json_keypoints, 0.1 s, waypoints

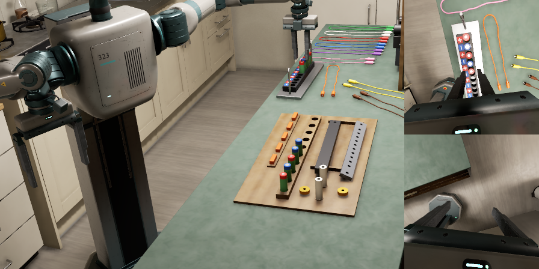R 456 -392 268, 0 0 -100, 0 -100 0, 128. L 122 806 107, 1 0 -100, 89 45 0, 35. Base. Camera 1668 -799 960, -73 50 -47, 61 78 -11
{"right": {"points": [456.5, -391.9, 387.7, 456.2, -317.9, 267.7, 456.2, -465.9, 267.7]}, "left": {"points": [121.5, 806.3, 227.2, 146.7, 818.4, 107.3, 98.0, 793.6, 107.1]}, "base": [0.0, 0.0, 0.000]}

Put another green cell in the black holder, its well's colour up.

{"right": {"points": [456.8, -392.9, 387.5, 456.7, -318.8, 267.6, 456.7, -466.8, 267.4]}, "left": {"points": [156.4, 768.6, 272.1, 181.3, 780.5, 152.2, 132.7, 755.7, 152.1]}, "base": [-0.6, 0.5, 0.000]}
